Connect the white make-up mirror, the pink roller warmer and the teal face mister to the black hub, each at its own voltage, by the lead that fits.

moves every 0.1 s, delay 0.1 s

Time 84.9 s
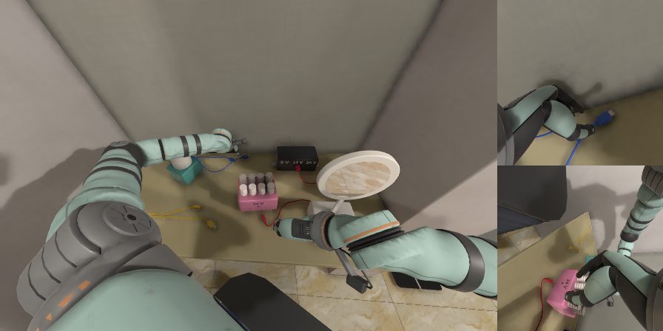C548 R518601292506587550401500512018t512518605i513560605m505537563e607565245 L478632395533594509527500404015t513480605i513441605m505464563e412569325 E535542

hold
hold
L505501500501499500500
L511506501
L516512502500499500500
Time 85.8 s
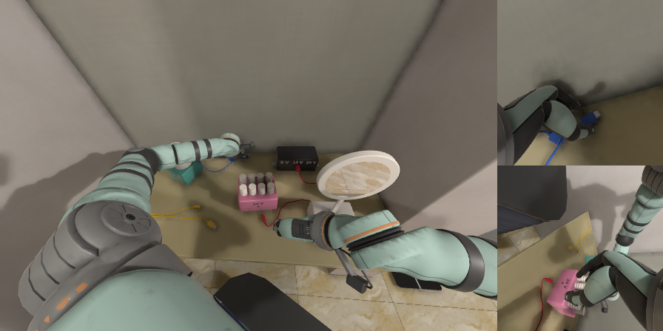C548 R518601292506587550401500512018t512518605i513560605m505537563e606565245 L484640397533594510529500404015t513480605i513441605m505464563e420577326 E535542

L500503499
hold
hold
Lt499500500
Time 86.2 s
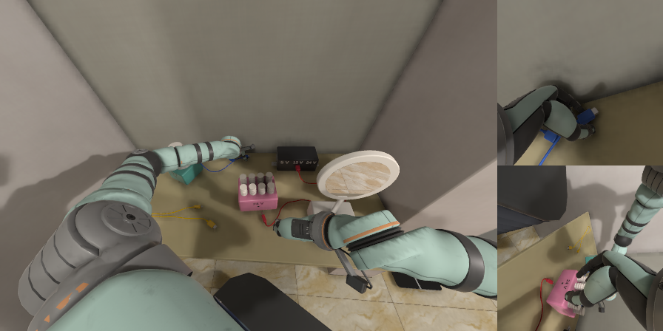C548 R518601292506587550401500512018t512518605i513560605m505537563e607565246 L484641398533594510529500404015t513480605i513441605m505464563e420578326 E535542

hold
Lt499497500i500503500
Lt499495500i500505500
Li500505500
L500501499t500494500i501505500
Lt500494500i501505500
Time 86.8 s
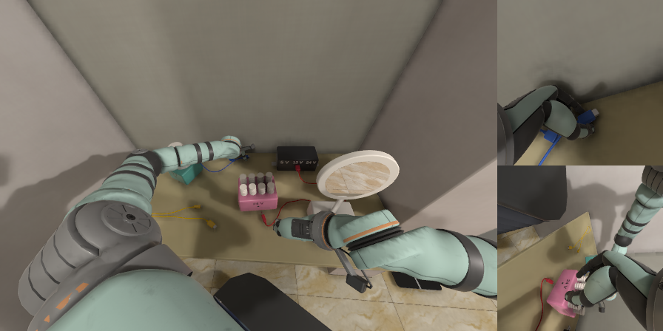C548 R518601292506587550401500512018t512518605i513560605m505537563e607565246 L484641398533594510529500404012t513479605i513446605m505464563e420578327 E535542

Lt499494500i500504500
Lt500496499i500501500
Lt500492498i501506498m500500499
Lt500487496i502512496m500500497
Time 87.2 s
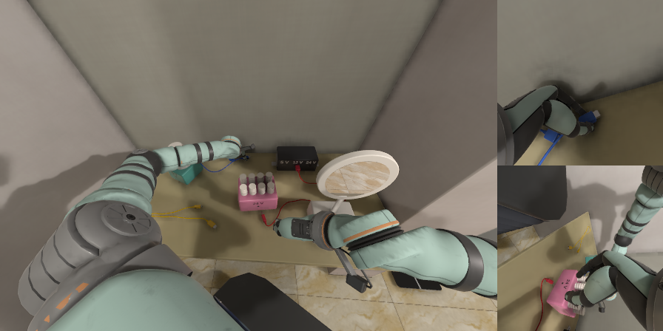C548 R518601292506587550401500512018t512518605i513560605m505537563e607565246 L484641398533594510529500404008t513477605i513448606m505464563e420578327 E535542

Lt500483494i502515494
Lm500500497
Lm500500497
hold
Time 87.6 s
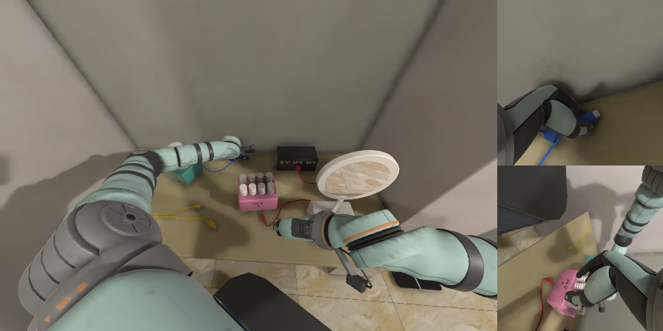C548 R518601292506587550401500512018t512518605i513560605m505537563e607565246 L485642397533594510529500404006t513475604i513450605m505463558e420578326 E535542

Lm500500497
hold
L499499499t501480494i503517493m500500497
L500493496499499500500t503470487i506527486
L500486492496499499500t503465483i507531481m500500498e495489502
L498481483494499498500t502472488i505526487m500499498e489484501
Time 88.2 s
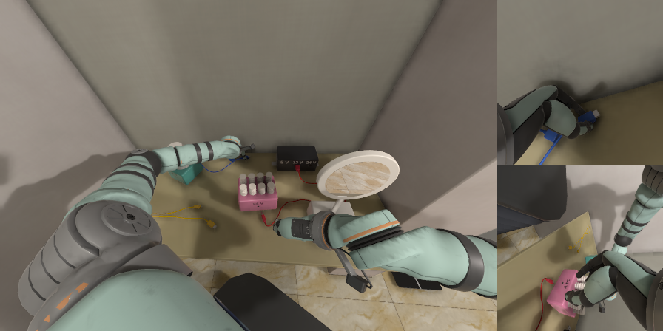C548 R518601292506587549401500512018t512518605i513560605m505537563e607565245 L484640396533594508529498404005t513475604i513450605m506463555e419576326 E535542

L495481474493499498500t502479492i504520491e484483498
L493488466493499498500t503477491i504522490
L491495462494499498500t503475490i505523489
L491498460495499499500t503474489i505525488
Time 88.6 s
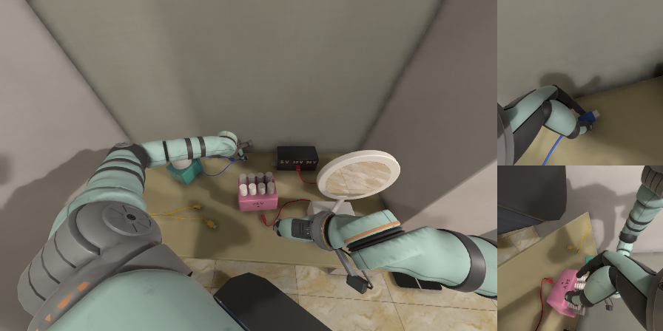C548 R518601292506587550401500512018t512518605i513560605m505537563e607565245 L482634384536593500531488406006t513475604i513450605m506462553e411569324 E535542

L491500461495499499500t503473489i505526487
L494504466495500499500t503474489i505525488
L497508474496500499500t503475490i505524489
L501511485t503478492i504521491
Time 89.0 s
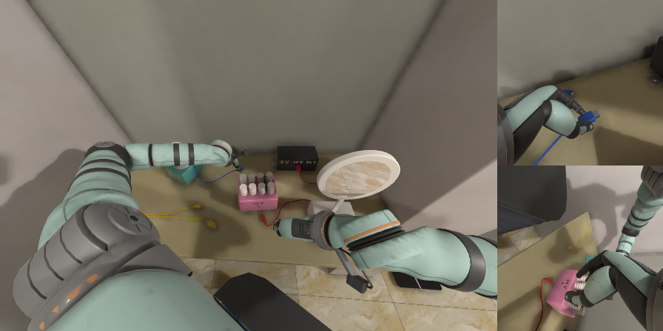C548 R518601292506587550401500512018t512518605i513560605m505537563e607565245 L479636369538592494531481407006t513474604i513450605m506462553e405567320 E535542

L503511495t501486496i502514495m500500499
L503507499499500500500t501489497i502510496
L501503499t501490497
hold
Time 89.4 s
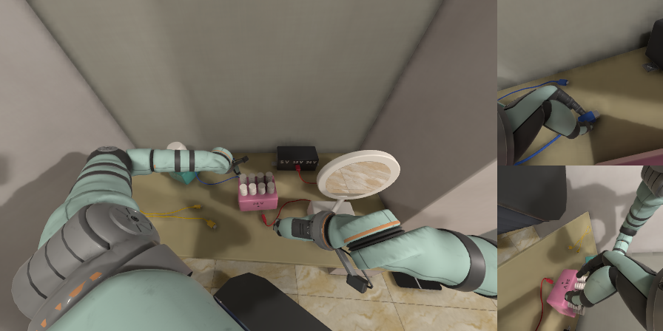C548 R518601292506587550401500512018t512518605i513560605m505537563e607565245 L480640367538592493532480407007t513475605i513450605m506462552e406570320 E535542

Lt501487497i502513496
L501498499t501484495i502516494m500500501
Lt502483495
Li503516494
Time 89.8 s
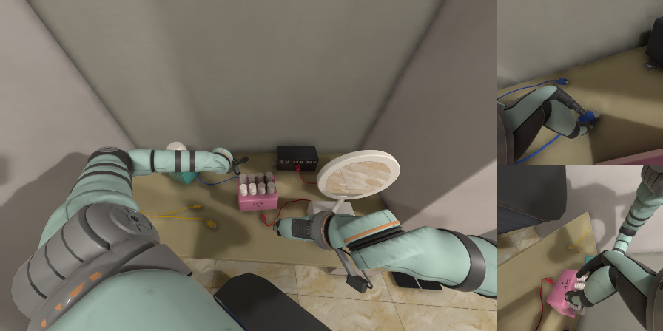C548 R518601292506587550401500512018t512518605i513560605m505537563e607565245 L480641367538592493532479407007t513475605i513450605m506462552e406570320 E535542

Lt501488497i502512496
Lt500496499i500504499
Lt500501500i500499500
Lt500501500i500499500
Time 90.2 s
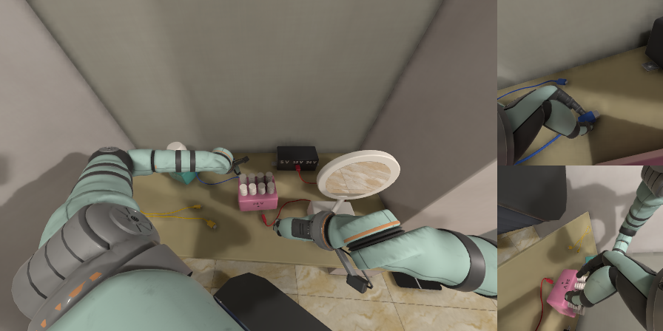C548 R518601292506587550401500512018t512518605i513560605m505537563e607565245 L480641367538592493532479407008t512476605i513449605m506462553e406570320 E535542

Lt500501500i500498500
Lt500502500i499497500
Lt500505500i499493500m500500501
Lt501505500i500491500m500502503
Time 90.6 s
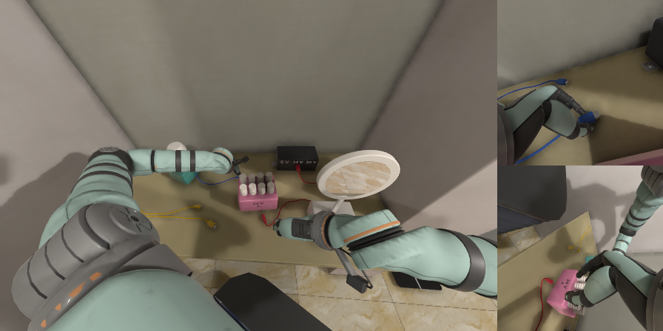C548 R518601292506587550401500512018t512518605i513560605m505537563e607565245 L480641367538592493532479407011t512478605i513447605m506462553e406570320 E535542

Lt501503500i500491500m500502504
Lt500500499i500492500m500501506
Li500493500m500500505
Lt500499500m500499505
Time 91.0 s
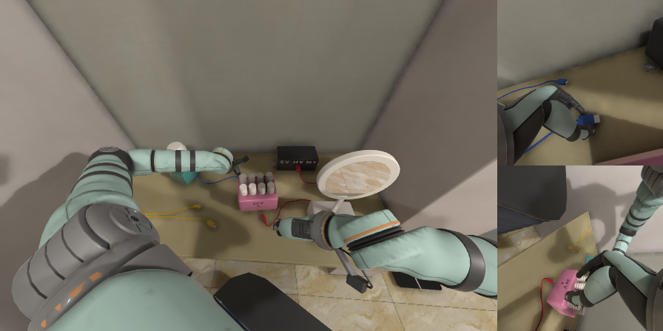C548 R518601292506587550401500512018t512518605i513560605m505537563e607565246 L480640367538592493532479407017t513481604i513441604m506464558e406570320 E535542

Li499495501
L498497499500502500500
L497495499500504501500
L499493499499509501500i499498501
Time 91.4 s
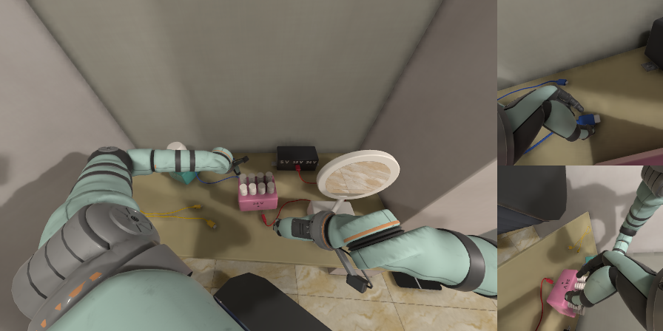C548 R518601292506587550401500512018t512518605i513560605m505537563e607565245 L480640367538592492530480407018t513481605i513437605m506463562e405569320 E535542

L501491500499514502500i500503500
L502491500499517502500i501505500
L503492500499518503500
L504493500500518503500i500502500
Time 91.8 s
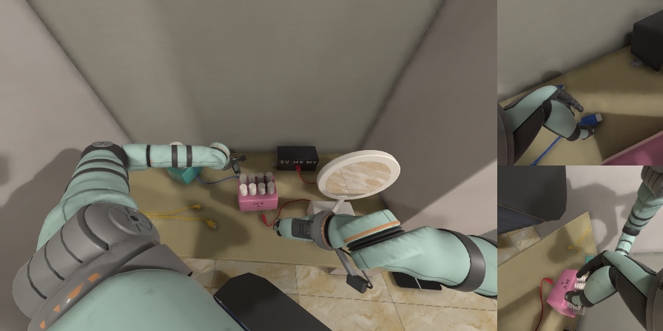C548 R518601292506587550401500512018t512518605i513560605m505537563e607565245 L480637367532593483509479403017t513481605i513439606m506463562e405564321 E535542

L504494500500518502500
L504494500500518502500
L505494500500518503500
L505494500501519503500
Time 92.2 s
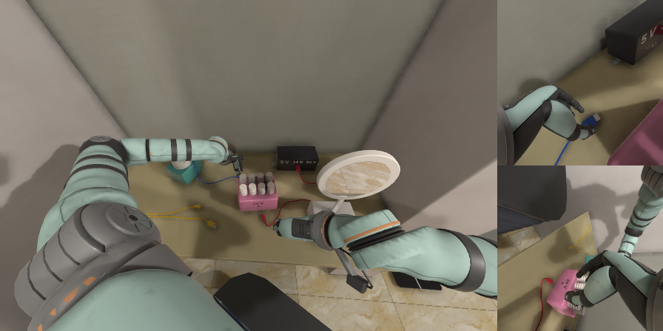C548 R518601292506587550401500512018t512518605i513560605m505537563e607565245 L481635367522594475483478404017t513481605i513440606m506463562e406562322 E535542

L505495499501518502500
L504495500501518502500
L504495500501518502500
L504494500502519502500
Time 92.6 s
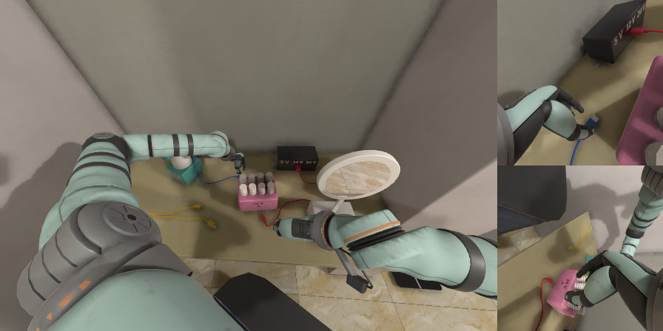C548 R518601292506587550401500512018t512518605i513560605m505537563e607565245 L483634367511595471458478412017t513481605i513440606m506463562e408562324 E535542

L504494499502519501500
L504495499502518501500
L504495499502518501500
L504495499503518501500
